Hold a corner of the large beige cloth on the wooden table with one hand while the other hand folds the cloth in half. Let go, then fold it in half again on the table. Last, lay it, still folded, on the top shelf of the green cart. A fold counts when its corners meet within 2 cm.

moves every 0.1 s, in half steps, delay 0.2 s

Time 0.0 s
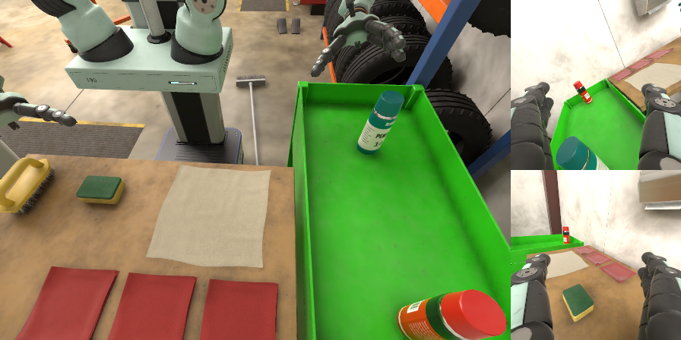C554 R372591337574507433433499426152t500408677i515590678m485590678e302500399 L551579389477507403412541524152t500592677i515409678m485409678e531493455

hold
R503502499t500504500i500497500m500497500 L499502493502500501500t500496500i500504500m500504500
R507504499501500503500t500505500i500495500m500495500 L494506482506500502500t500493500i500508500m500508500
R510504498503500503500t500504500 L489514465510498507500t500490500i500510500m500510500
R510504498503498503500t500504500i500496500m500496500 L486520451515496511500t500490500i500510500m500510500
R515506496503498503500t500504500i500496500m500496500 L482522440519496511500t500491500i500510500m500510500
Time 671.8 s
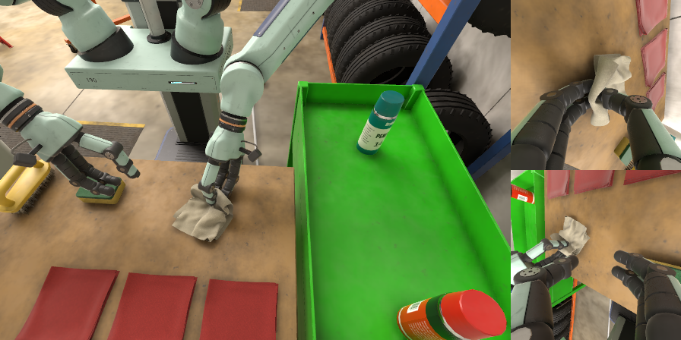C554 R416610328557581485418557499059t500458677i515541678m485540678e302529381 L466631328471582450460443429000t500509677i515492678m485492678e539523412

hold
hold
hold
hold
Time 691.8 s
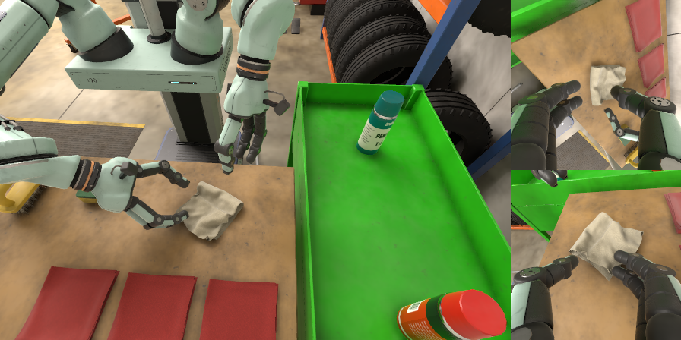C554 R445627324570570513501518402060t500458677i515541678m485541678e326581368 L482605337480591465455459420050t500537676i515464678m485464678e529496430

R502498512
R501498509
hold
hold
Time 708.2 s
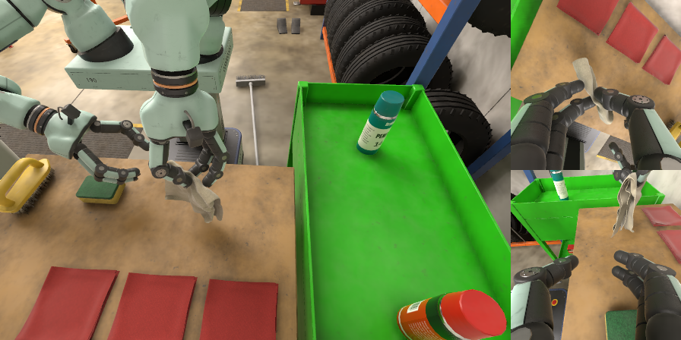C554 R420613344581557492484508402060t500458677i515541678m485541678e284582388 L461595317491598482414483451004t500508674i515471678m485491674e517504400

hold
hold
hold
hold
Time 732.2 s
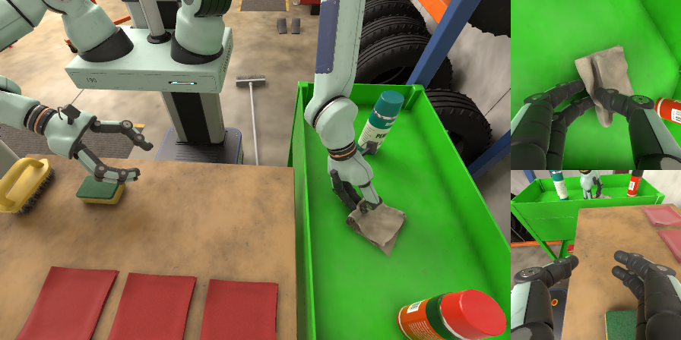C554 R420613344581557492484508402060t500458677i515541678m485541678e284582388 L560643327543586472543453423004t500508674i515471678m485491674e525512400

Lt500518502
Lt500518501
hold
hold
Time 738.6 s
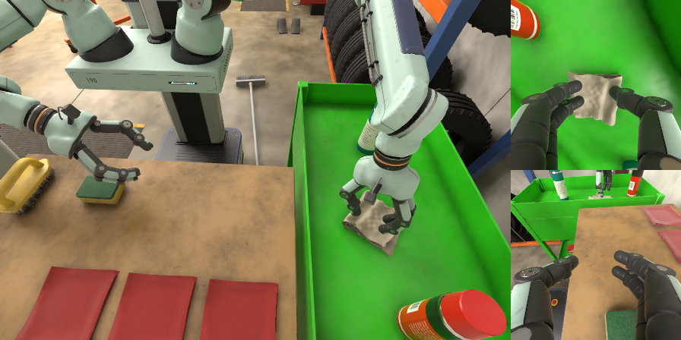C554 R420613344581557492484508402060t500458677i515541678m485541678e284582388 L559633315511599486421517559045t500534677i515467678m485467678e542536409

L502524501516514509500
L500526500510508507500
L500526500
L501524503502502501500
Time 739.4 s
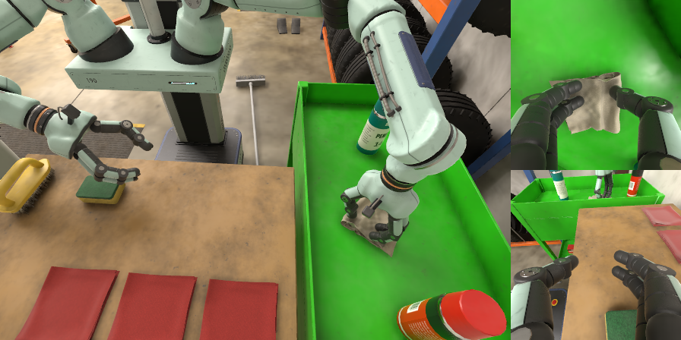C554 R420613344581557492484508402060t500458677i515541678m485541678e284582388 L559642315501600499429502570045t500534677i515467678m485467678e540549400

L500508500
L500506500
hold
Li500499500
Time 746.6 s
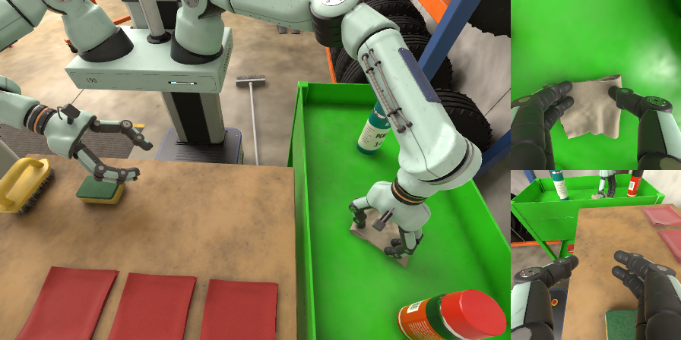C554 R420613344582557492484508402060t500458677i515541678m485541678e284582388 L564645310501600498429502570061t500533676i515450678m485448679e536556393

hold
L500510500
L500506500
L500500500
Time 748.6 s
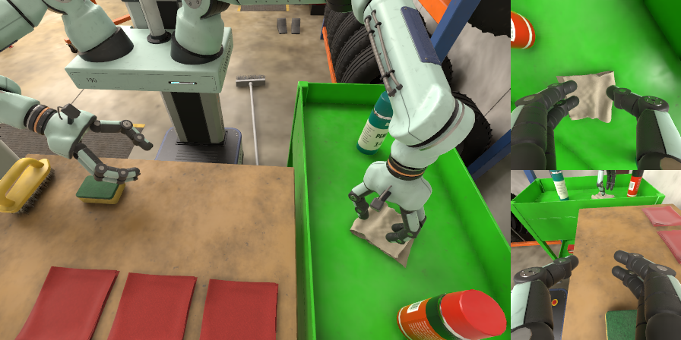C554 R420613344582557492484508402060t500458677i515541678m485541678e284582388 L561632312508599490427513567047t500530677i515460678m485460679e541542403

L500500500t500493498i500504499
Lt500500499i500502500m500502500
Lt500502500i500504500m500504500
L500504500503498503500t500498499m500503499
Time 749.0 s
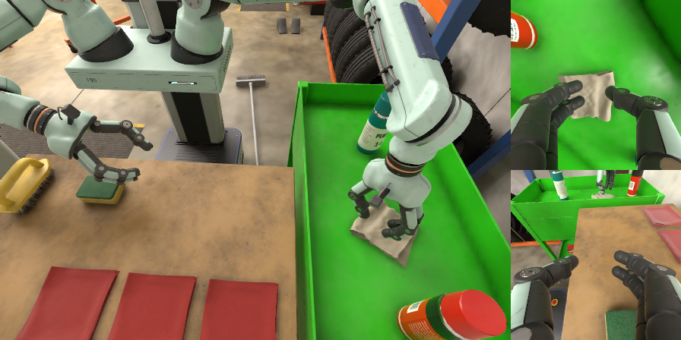C554 R420613344581557492484508402060t500458677i515541678m485541678e284582388 L561631312509599489427513567035t500526676i515468678m485469678e541541404

L502510501507498505500t500491497i500506498m500506498
L503518499511500509500t500489497i500506498m500507498
L503524499516502513500t500505502i500500501m500500501
L503528499515500515500
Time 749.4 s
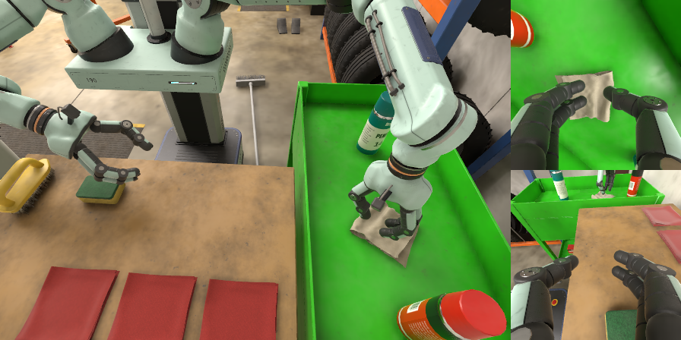C554 R420613344581557492484508402060t500458677i515541678m485541678e284582388 L561633312506600493426509567026t500522674i515474677m485474677e541542403

L503530499512500512500
L502528501508500506500
L501526503
L500522500
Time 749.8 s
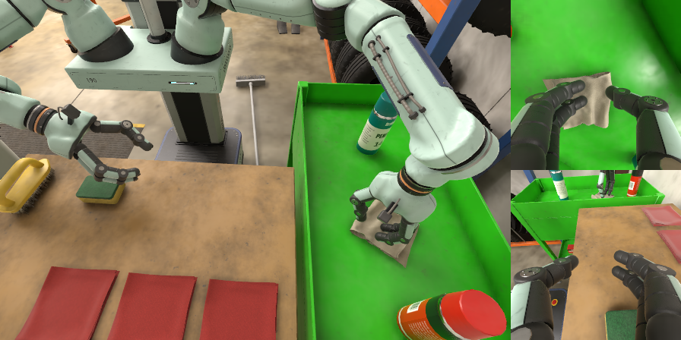C554 R420613344581557492484508402060t500458677i515541678m485541678e284582388 L562639312496600503426495568033t500528677i515473678m485473678e536552394

L500518500500500500500
L500514500
L500510500
L502508501
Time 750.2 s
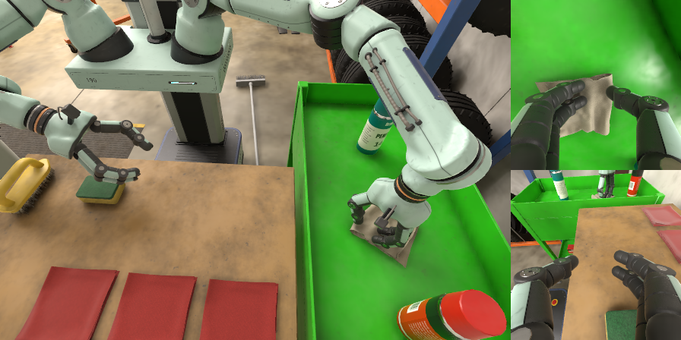C554 R420613344581557492484508402060t500458677i515541678m485541678e284582388 L562643312495600504426494567033t500529677i515473678m485473678e535556392

L500506500
hold
hold
L499506502498500499500m500499500
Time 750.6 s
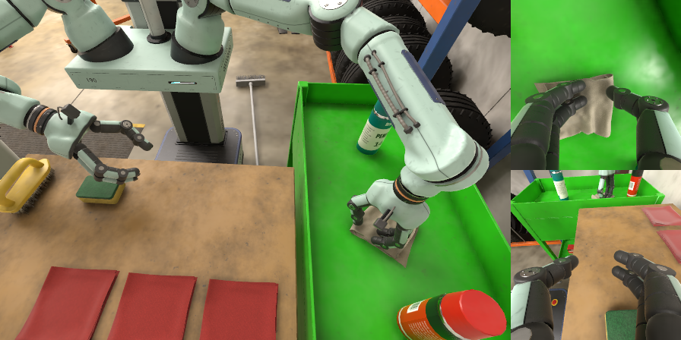C554 R420613344581557492484508402060t500458677i515541678m485541678e284582388 L562644312496600503427495568033t500529677i515473678m485473678e535557392

L499506502499500497500i500498501
L499506502499500497500i500498501
hold
Li500497501
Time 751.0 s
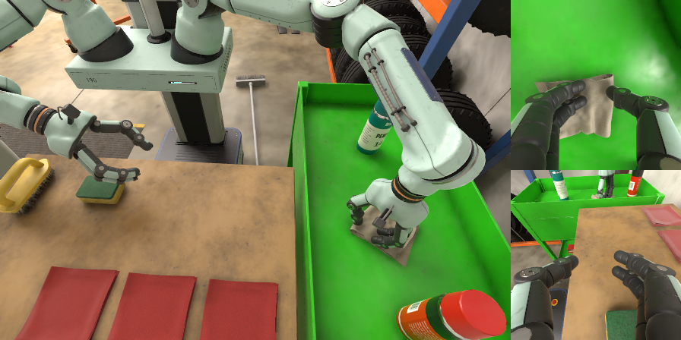C554 R420613344581557492484508402060t500458677i515541678m485541678e284582388 L562644312497600502426497568033t500529677i515474678m485473678e536556393

Lm500499501
Lt500488500
Lt500483499
Lt500483498
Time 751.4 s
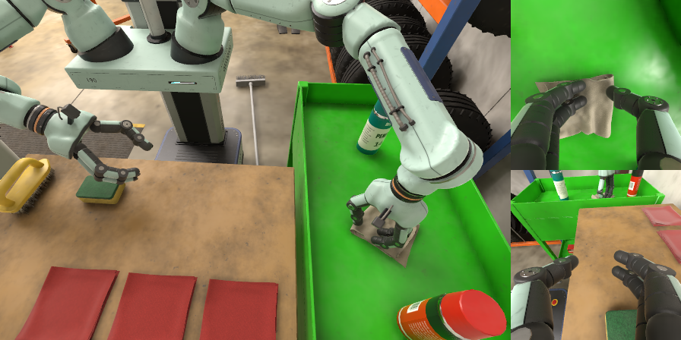C554 R420613344581557492484508402060t500458677i515541678m485541678e284582388 L562644312498600501426497568033t500528677i515474677m485473678e536556394

Lt500489498
hold
hold
hold
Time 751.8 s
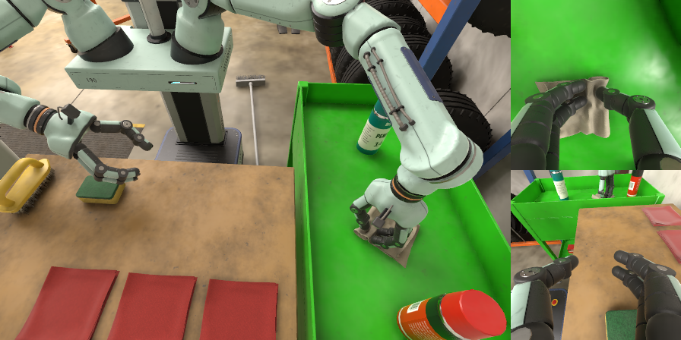C554 R420613344581557492484508402060t500458677i515541678m485541678e284582388 L562644312498600502426497568014t500510675i515473678m485473678e536556394

hold
hold
hold
L499506502498500499500
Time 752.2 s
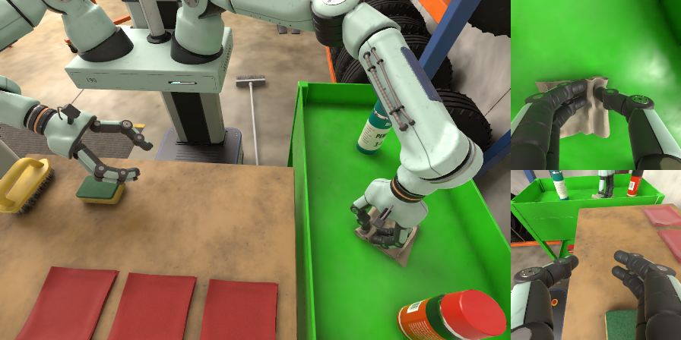C554 R420613344581557492484508402060t500458677i515541678m485541678e284582388 L562644312498600502426497568013t500509675i515473678m485473678e536556394

L499508502495500496500
L499510502493500491500
L497512501489500489500
L497512503491500490500
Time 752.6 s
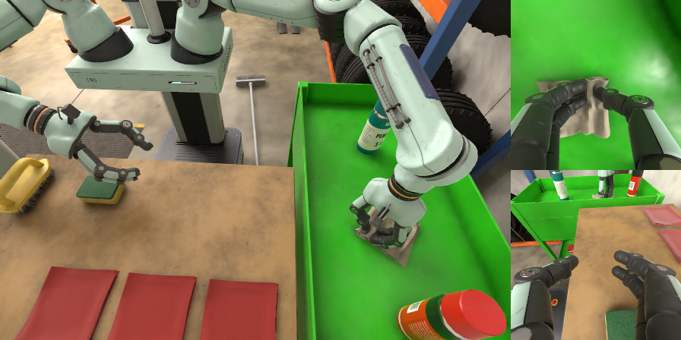C554 R420613344581557492484508402060t500458677i515541678m485541678e284582388 L562645312500600499426501568013t500509675i515474677m485473678e538554395

L497512503494500493500
L497512501497500497500
L499510502
hold
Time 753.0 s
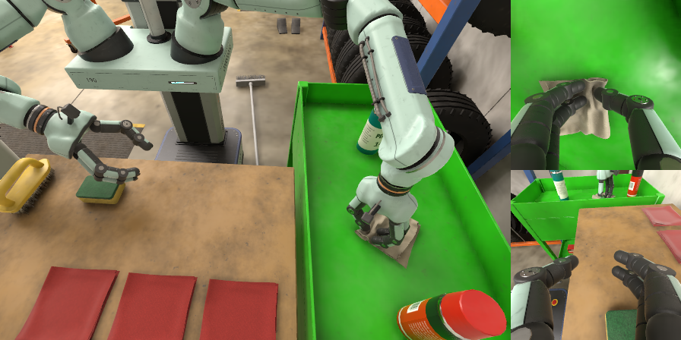C554 R420613344582557492484508402060t500458677i515541678m485541678e284582388 L561645312507599493427510568012t500507674i515473678m485472679e541550400

hold
Li500484501m500485500
hold
Li500484501m500485500
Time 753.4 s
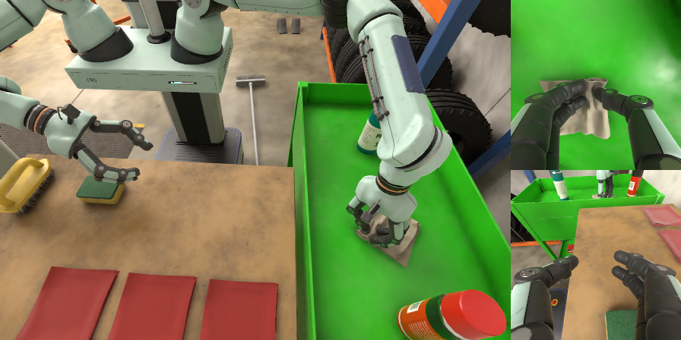C554 R420613344581557492484508402060t500458677i515541678m485541678e284582388 L561645313507599493427510567013t500507674i515472678m485471679e541549401

Li500485500m500486500
hold
Lm500493499
Lt500502501
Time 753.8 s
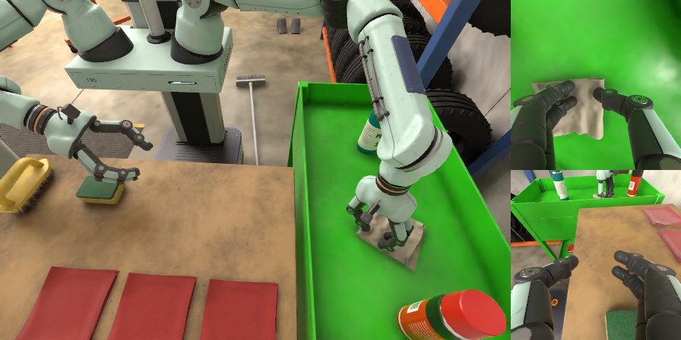C554 R420613344581557492484508402060t500458677i515541678m485541678e284582388 L561645313507599493427510567031t500506674i515452679m485452679e541549401

hold
hold
L502508501501498503500
L503508503503496503500
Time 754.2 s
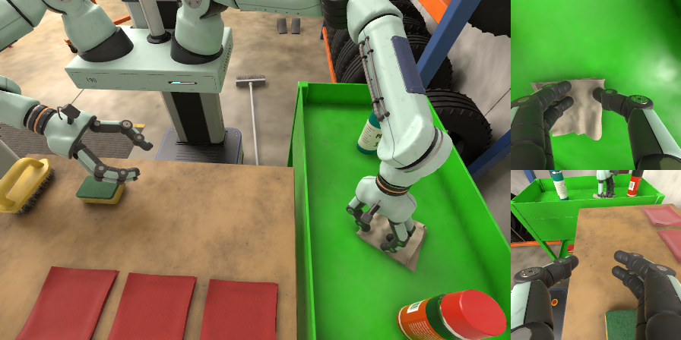C554 R420613344581557492484508402060t500458677i515541678m485541678e284582388 L561645313507599493427510567035t500505673i515448678m485448678e541550401

L508508508505492504500
L513508514505488504500
L516508518503482503500
L520508519502480501500
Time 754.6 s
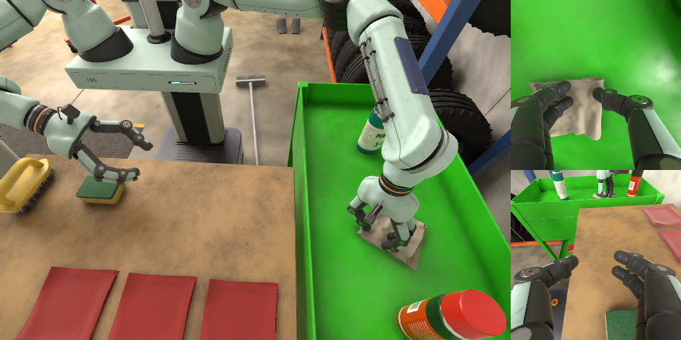C554 R420613344581557492484508402060t500458677i515541678m485541678e284582388 L562645313505600495424507565035t500505673i515448678m485447678e541550400

L521508518502480501500
L521508518504480502500
L520508519504480502500
L520508519502480501500
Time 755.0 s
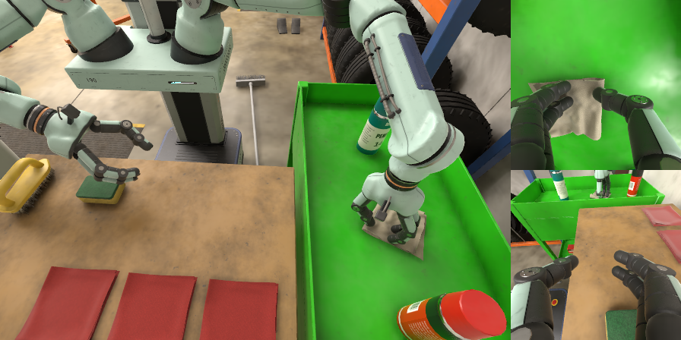C554 R420613344582557492484508402060t500458677i515541678m485541678e284582388 L566645317505600496416507554036t500506673i515448678m485447678e541549402

L520508519502478501500
L520508519501478503500
L520508519501480503500
L522510520502480501500
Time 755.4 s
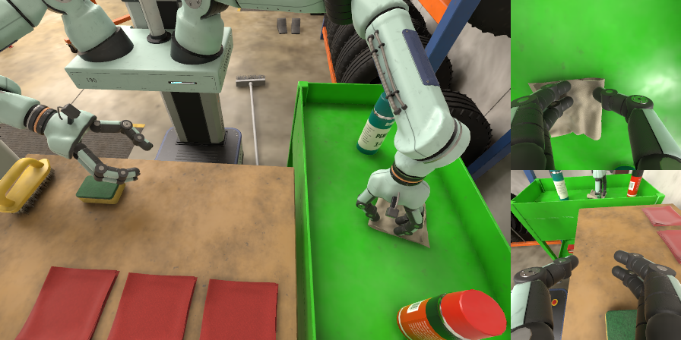C554 R420613344581557492484508402060t500458677i515541678m485541678e284582388 L570645320506600497409507541036t500506673i515448678m485447678e542548403

L520510519502480501500
L520508519502480501500
L520508519503478503500
L520510519503478503500
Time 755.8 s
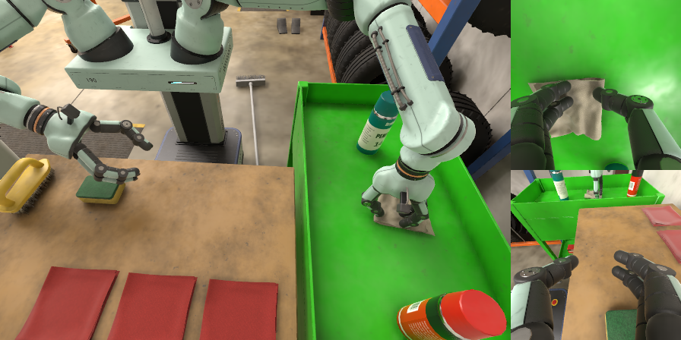C554 R420613344582557492484508402060t500458677i515541678m485541678e284582388 L574645324506600497404507528036t500506673i515448678m485447678e543547405

L518510519502480501500
L516510518502482501500
L513510514501486503500
L511510511501490503500
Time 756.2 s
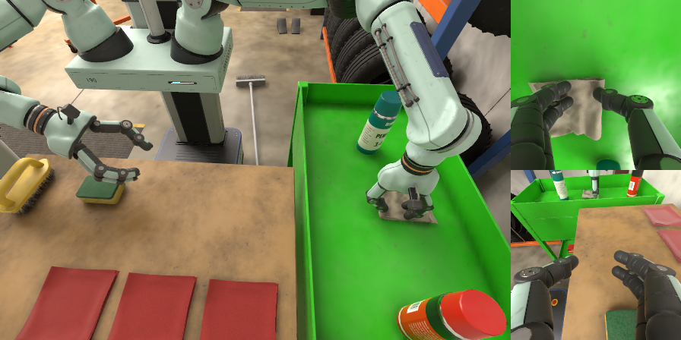C554 R420613344582557492484508402060t500458677i515541678m485541678e284582388 L577645327507600498401507515036t500506673i515448678m485447678e544547406

hold
hold
hold
L497510503
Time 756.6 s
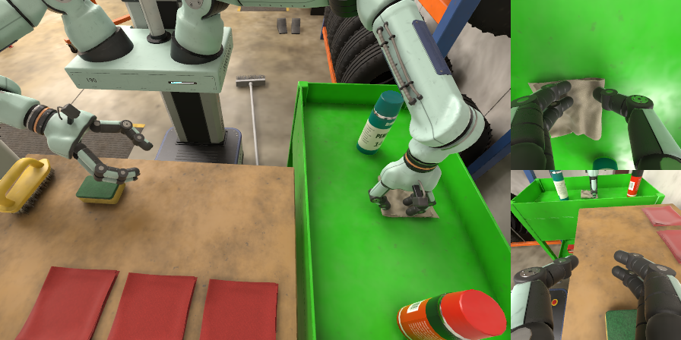C554 R420613344581557492484508402060t500458677i515541678m485541678e284582388 L579645328507600499401507508036t500506673i515448678m485447678e544546407

L492510503
L483510504
L476508505
L472508505
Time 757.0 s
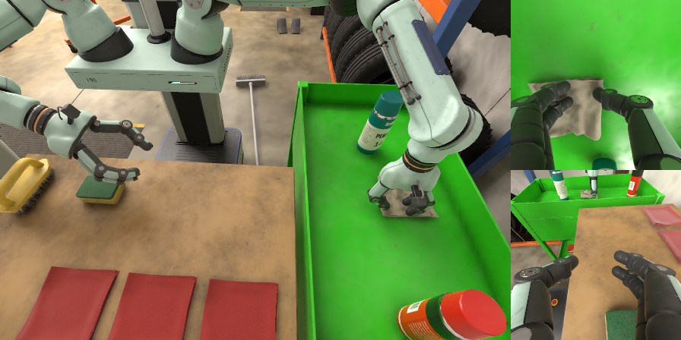C554 R420613344581557492484508402060t500458677i515541678m485541678e284582388 L579645329507600499401507508036t500506673i515447678m485447678e544546407

L471508503
L471508503
L470508504
L470508504
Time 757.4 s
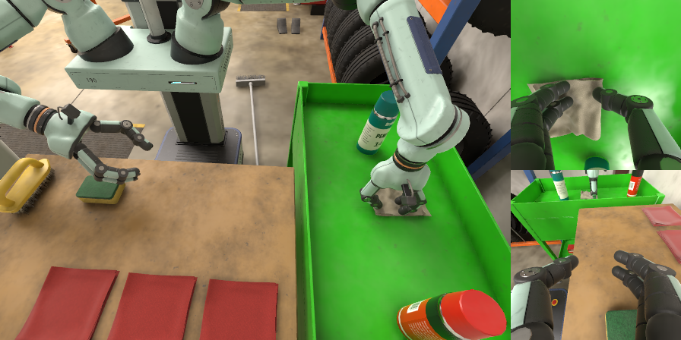C554 R420613344581557492484508402060t500458677i515541678m485541678e284582388 L573645329507600499401507508036t500505673i515446678m485447678e544543409

L471508503
L475508502
L480508502
L487502501
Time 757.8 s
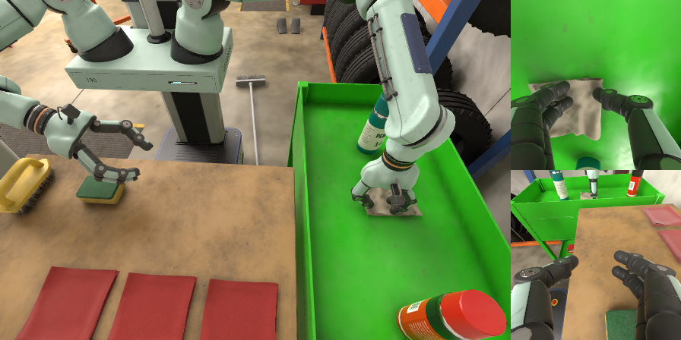C554 R420613344581557492484508402060t500458677i515541678m485541678e284582388 L568645330507600499401507508036t500505673i515446678m485447678e544540409

L491496501
L496484500
L500472500
L504466500
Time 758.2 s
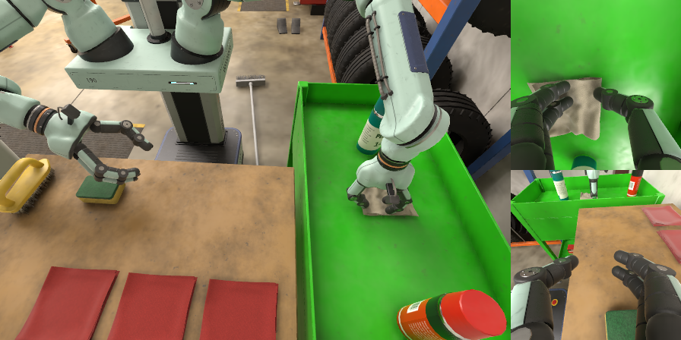C554 R420613344581557492484508402060t500458677i515541678m485541678e284582388 L566645330507600499401507508038t500507674i515446678m485447678e544538409

L511470500
L523478497
L535486495
L544492493
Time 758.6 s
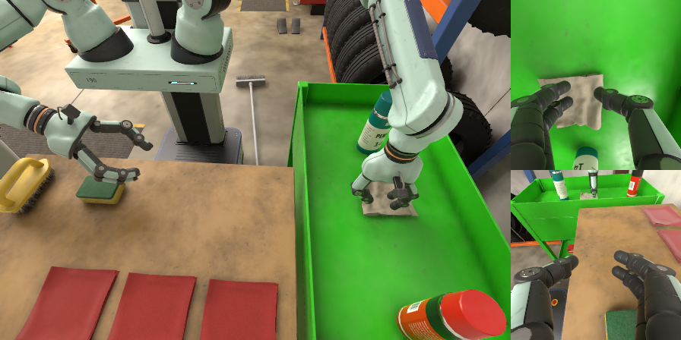C554 R420613344581557492484508402060t500458677i515541678m485541678e284582388 L567638330506600499400506508038t500507674i515447678m485447678e543535410

L549494493
L548494494
L545494496
L535496495
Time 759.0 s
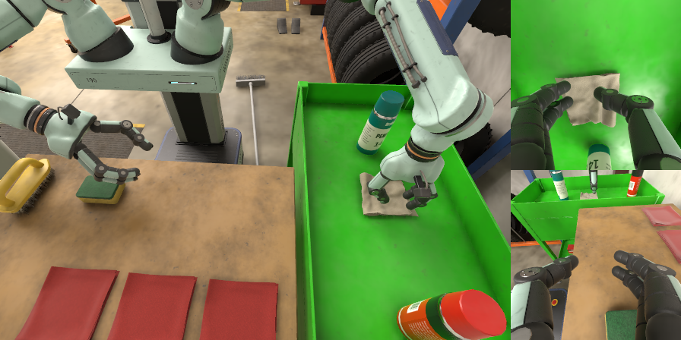C554 R420613344581557492484508402060t500458677i515541678m485541678e284582388 L575637329505600499400505508038t500507674i515447678m485447678e543539408

L523498497
L510500498
hold
L500500500
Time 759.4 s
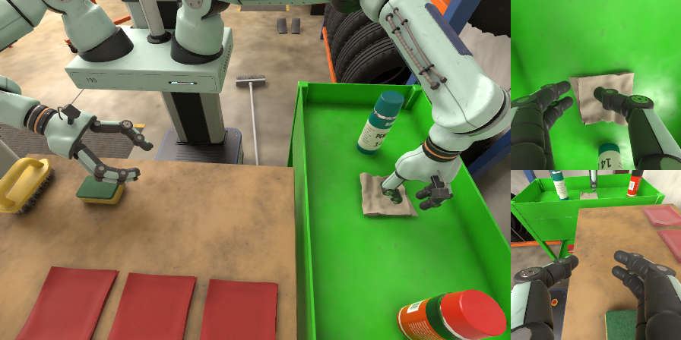C554 R420613344581557492484508402060t500458677i515541678m485541678e284582388 L583636328505600499400505508038t500507674i515447678m485447678e543543406

hold
Lt500518502i500519499m500519500
Lt500529502i500516500m500516500
L498500499501498503500t500530502i500508500m500508500
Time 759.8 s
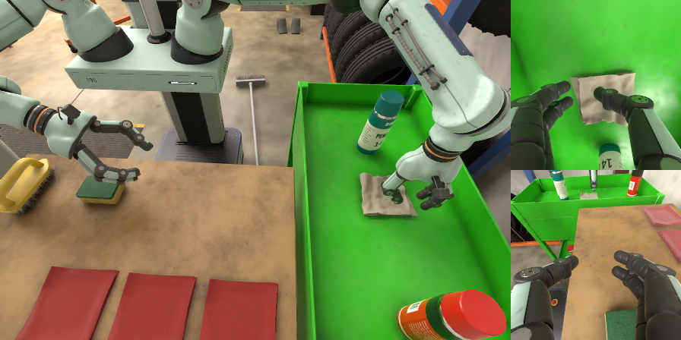C554 R420613344581557492484508402060t500458677i515541678m485541678e284582388 L583636328506600499400506508038t500508674i515448678m485448678e543544406

L496500498499496506500t500522500i500496500m500496500
L495502496501494509500t500516500i500491500m500491500
L497502497501494509500t500513500i500489500m500489500
L494502498501494509500t500512500i500489500m500489500e502526494
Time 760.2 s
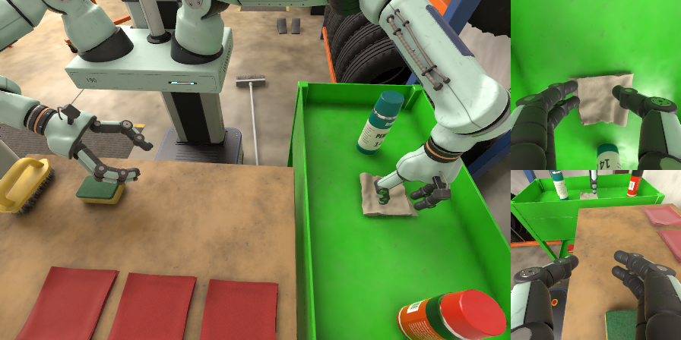C554 R420613344581557492484508402060t500458677i515541678m485541678e284582388 L583636328503600499400503506062t500542677i515458678m485458678e543544406

L494502498500492511500t500511500i500489500m500489500
L496504498500492511500t500511500i500489500m500489500
L494504498501494509500t500511500i500488500m500489500e498522490
L494502498501494509500t500511500i500488500m500488500
